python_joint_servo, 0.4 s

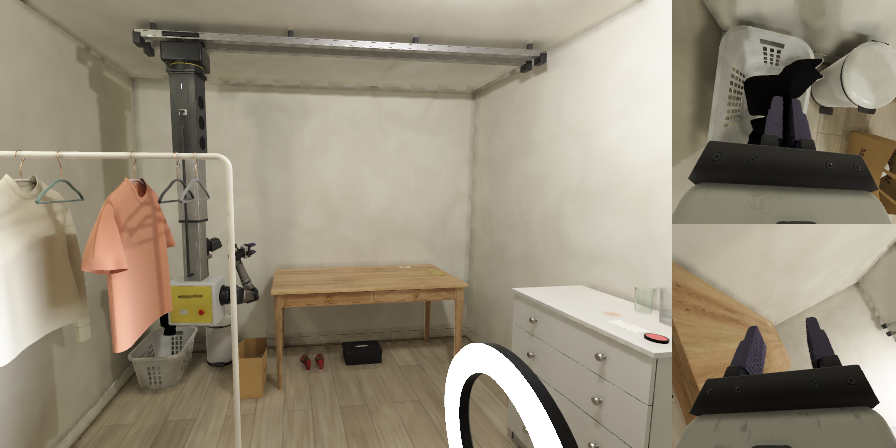R joints 68 1 -19 124 -45 -98 111, 493 -230 1043, 79 -57 21, -32 -9 94, 51. L joints 104 81 -114 116 53 -54 -120, 516 461 624, 63 12 -77, 18 -98 0, 8. Torso joints 33. Base. Camera -2098 -961 1498, 99 4 -10, 4 -100 0
right.servo_j([1.182, 0.012, -0.339, 2.168, -0.782, -1.709, 1.930])
right.gripper.move(0.051)
left.servo_j([1.808, 1.412, -1.996, 2.029, 0.921, -0.949, -2.102])
left.gripper.move(0.008)
torso.move(0.033)
base.move(0.000, 0.000, 0.000)

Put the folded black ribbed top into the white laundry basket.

right.servo_j([1.182, 0.012, -0.339, 2.167, -0.782, -1.708, 1.931])
left.servo_j([1.626, 1.424, -2.054, 1.918, 0.772, -0.746, -2.019])
left.gripper.move(0.005)
